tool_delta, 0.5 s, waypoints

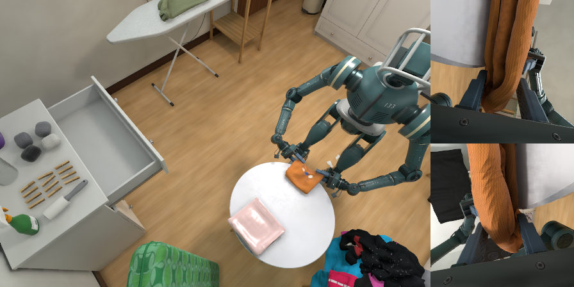R 560 1402 618, 70 24 -67, -25 96 8, 43. L 651 1403 549, -80 24 55, -13 -96 23, 43. Base. Camera 2134, 2 88 47, 100 -2 0

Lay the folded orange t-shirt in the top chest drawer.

R502499499498500506499 L503500498501499495499 B500500500
